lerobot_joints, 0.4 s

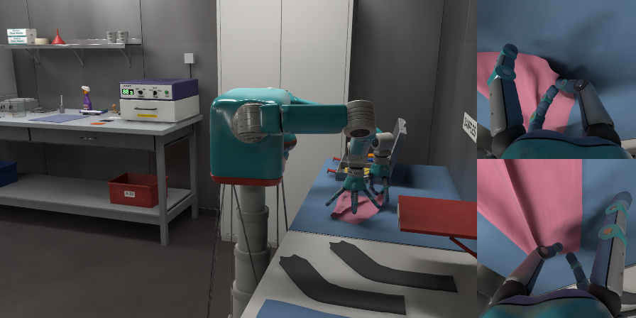R joints 95 18 -106 93 -87 57 -2, 377 -6 40, 0 0 -100, 5 -100 0, 14, tips 0 4 121, 91 0 113, 0 32 122, -94 0 110. L joints 67 39 -74 86 -104 81 77, 488 165 45, 0 0 -100, 96 29 0, 0, tips 0 7 121, 75 0 122, 0 -5 120, -76 0 121. Torso joints 504. Base. Camera 232 -1601 628, -17 95 -25, 98 17 -1
{"right_j1.pos": 94.9, "right_j2.pos": 18.3, "right_j3.pos": -105.8, "right_j4.pos": 93.3, "right_j5.pos": -86.6, "right_j6.pos": 56.7, "right_j7.pos": -1.5, "right_grip.pos": 11, "right_thumb_x.pos": 0.0, "right_thumb_y.pos": 4.5, "right_thumb_z.pos": 121.1, "right_index_x.pos": 91.3, "right_index_y.pos": 0.0, "right_index_z.pos": 112.8, "right_middle_x.pos": 0.0, "right_middle_y.pos": 32.3, "right_middle_z.pos": 122.4, "right_ring_x.pos": -94.1, "right_ring_y.pos": 0.0, "right_ring_z.pos": 110.4, "left_j1.pos": 67.4, "left_j2.pos": 38.6, "left_j3.pos": -73.6, "left_j4.pos": 85.7, "left_j5.pos": -103.8, "left_j6.pos": 80.6, "left_j7.pos": 77.0, "left_grip.pos": 0, "left_thumb_x.pos": 0.0, "left_thumb_y.pos": 6.9, "left_thumb_z.pos": 120.7, "left_index_x.pos": 75.0, "left_index_y.pos": 0.0, "left_index_z.pos": 121.9, "left_middle_x.pos": 0.0, "left_middle_y.pos": -4.9, "left_middle_z.pos": 119.6, "left_ring_x.pos": -75.5, "left_ring_y.pos": 0.0, "left_ring_z.pos": 121.5, "t1.pos": 503.5, "forward.pos": 0.0, "left.pos": 0.0, "turn_left.pos": 0.0}

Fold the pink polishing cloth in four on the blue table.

{"right_j1.pos": 95.2, "right_j2.pos": 18.5, "right_j3.pos": -105.5, "right_j4.pos": 93.5, "right_j5.pos": -86.3, "right_j6.pos": 57.0, "right_j7.pos": -1.6, "right_grip.pos": 12, "right_thumb_x.pos": 0.0, "right_thumb_y.pos": -2.8, "right_thumb_z.pos": 122.8, "right_index_x.pos": 96.4, "right_index_y.pos": 0.0, "right_index_z.pos": 108.0, "right_middle_x.pos": 0.0, "right_middle_y.pos": 26.7, "right_middle_z.pos": 123.0, "right_ring_x.pos": -96.5, "right_ring_y.pos": 0.0, "right_ring_z.pos": 108.2, "left_j1.pos": 67.4, "left_j2.pos": 38.6, "left_j3.pos": -73.6, "left_j4.pos": 85.7, "left_j5.pos": -103.8, "left_j6.pos": 80.6, "left_j7.pos": 77.0, "left_grip.pos": 0, "left_thumb_x.pos": 0.0, "left_thumb_y.pos": -0.9, "left_thumb_z.pos": 116.0, "left_index_x.pos": 74.9, "left_index_y.pos": 0.0, "left_index_z.pos": 122.0, "left_middle_x.pos": 0.0, "left_middle_y.pos": 7.3, "left_middle_z.pos": 111.4, "left_ring_x.pos": -76.3, "left_ring_y.pos": 0.0, "left_ring_z.pos": 121.7, "t1.pos": 503.5, "forward.pos": 0.0, "left.pos": 0.0, "turn_left.pos": 0.0}
